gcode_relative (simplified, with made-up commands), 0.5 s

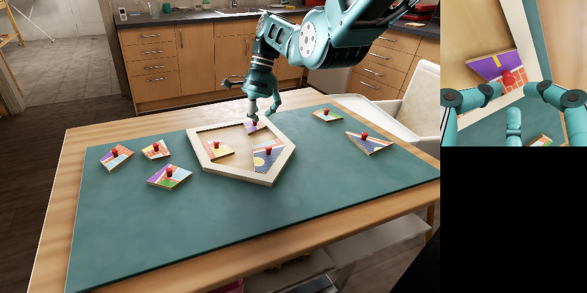R 564 -123 71, 22 -23 -95, 48 -82 31, 30, tips 0 -24 152, 19 11 152, -20 12 152. Base. Camera -10 289 436, 74 -35 -58, -44 -90 -1

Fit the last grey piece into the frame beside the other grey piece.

G91 G1 X-87.9 Y-102.6 Z3.5 A10.3 B-6.4 C-26.1 S29.7
